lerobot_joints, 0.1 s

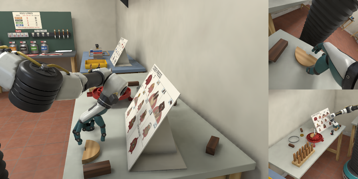R joints -7 61 91 91 -106 -111, 230 -478 41, -14 -7 -99, -46 89 0, 67, tips 15 6 124, 24 88 125, 6 88 125, -10 40 66, -22 40 59. Torso joints 371. Base. Camera -314 -817 454, 90 28 -33, 30 -95 0
{"j1.pos": -6.8, "j2.pos": 60.9, "j3.pos": 91.0, "j4.pos": 90.8, "j5.pos": -106.0, "j6.pos": -111.5, "grip.pos": 70, "thumb_x.pos": 14.8, "thumb_y.pos": 5.6, "thumb_z.pos": 124.1, "index_x.pos": 23.6, "index_y.pos": 88.1, "index_z.pos": 125.4, "middle_x.pos": 6.1, "middle_y.pos": 87.8, "middle_z.pos": 124.9, "ring_x.pos": -10.2, "ring_y.pos": 40.0, "ring_z.pos": 66.2, "little_x.pos": -21.6, "little_y.pos": 39.5, "little_z.pos": 59.4, "t1.pos": 370.9, "forward.pos": 0.0, "left.pos": 0.0, "turn_left.pos": 0.0}

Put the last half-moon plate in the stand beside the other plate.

{"j1.pos": -6.0, "j2.pos": 59.1, "j3.pos": 89.8, "j4.pos": 88.6, "j5.pos": -106.6, "j6.pos": -111.7, "grip.pos": 70, "thumb_x.pos": 14.9, "thumb_y.pos": 5.0, "thumb_z.pos": 124.2, "index_x.pos": 23.6, "index_y.pos": 88.5, "index_z.pos": 125.4, "middle_x.pos": 6.1, "middle_y.pos": 87.9, "middle_z.pos": 124.9, "ring_x.pos": -10.3, "ring_y.pos": 40.1, "ring_z.pos": 65.6, "little_x.pos": -21.1, "little_y.pos": 39.6, "little_z.pos": 59.3, "t1.pos": 370.9, "forward.pos": 0.0, "left.pos": 0.0, "turn_left.pos": 0.0}
